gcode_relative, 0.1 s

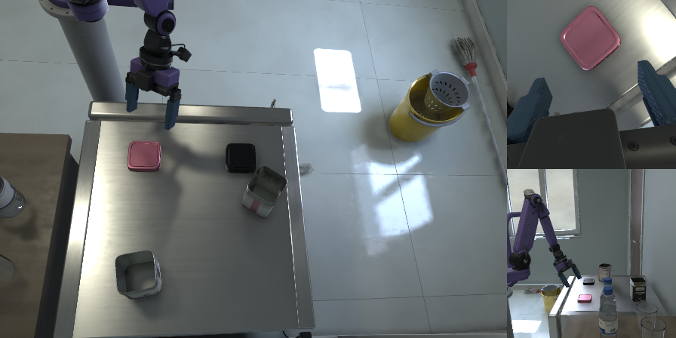R 338 212 954, 47 -14 -87, -49 -86 -12, 94. Camera 813 323 1726, -40 14 -91, 5 99 14

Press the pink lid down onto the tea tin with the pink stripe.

G91 G1 X2.2 Y-5.6 Z-5.7 A-1.5 B-0.7 C2.7 S94.0
